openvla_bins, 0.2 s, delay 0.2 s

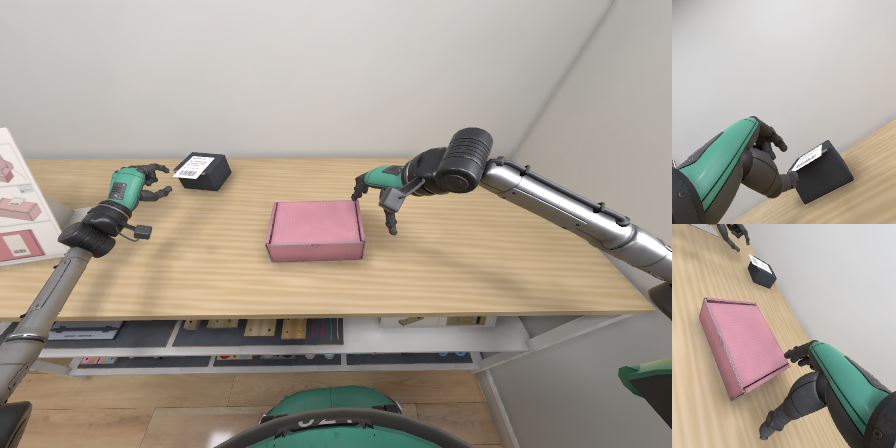R 81 -27 483, -3 59 81, -60 -66 46, 96, tips 15 -12 123, 21 105 124, 4 106 125, -13 107 122, -28 102 103. L -467 -121 614, 11 -29 95, -7 95 30, 20, tips 15 -22 124, 15 -71 126, 6 -43 74, -10 -40 66, -22 -39 60. Base. Head -4 43. Camera 486, 1 -67 -74

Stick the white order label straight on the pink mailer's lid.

132 128 128 129 125 125 255 128 128 128 128 128 128 128 128 128 128 128 128 128 128 128 129 129 131 130 129 128 54 128 128 128 128 128 128 128 128 128 128 128 128 128 128 128 128 128 128 128 128
